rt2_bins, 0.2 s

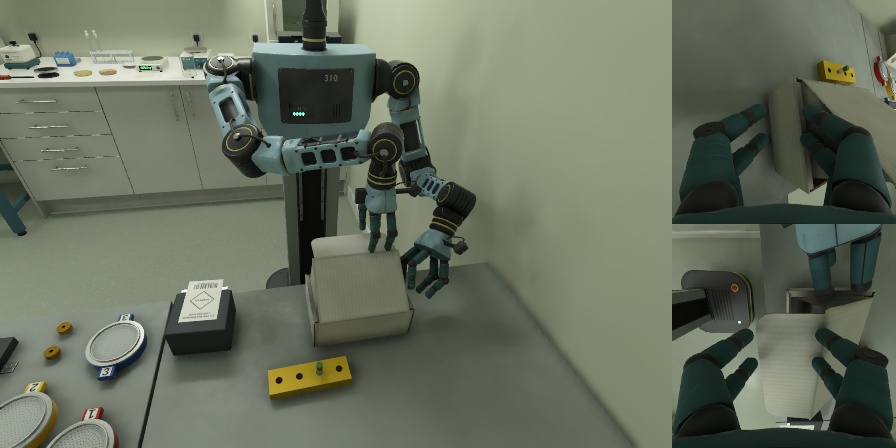R 452 102 978, 3 0 -100, 100 5 3, 64, tips 18 -39 131, 19 41 131, -19 41 131, -19 -39 131. L 538 189 890, 53 -49 -70, -8 -84 53, 36, tips 18 26 131, 19 -26 131, -19 -26 131, -19 27 131. Base. Camera 1041 -94 1469, -78 14 -60, 15 99 4

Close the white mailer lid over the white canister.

0 132 128 128 128 128 128 106 128 128 128 128 128 128 128 128 128 128 128 128 128 128 128 128 128 128 172 128 128 128 128 128 128 128 128 128 128 128 128 128 128 128
